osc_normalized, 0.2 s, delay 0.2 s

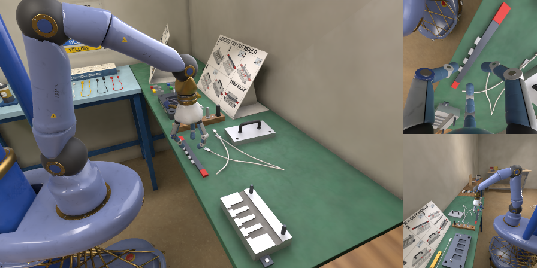R 409 105 68, 1 0 -100, 95 30 1, 49, tips 0 -33 146, 28 16 146, -28 16 146. Base. Camera 387 -556 532, 7 83 -55, 99 -11 -4

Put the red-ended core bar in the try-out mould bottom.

[-0.003, 0.026, -0.081, 0.000, 0.000, 0.000, 0.22, 0.000, -0.017, 0.000, 0.019, 0.013, 0.001, -0.019, 0.013, 0.001, 0.000, 0.000, 0.000]
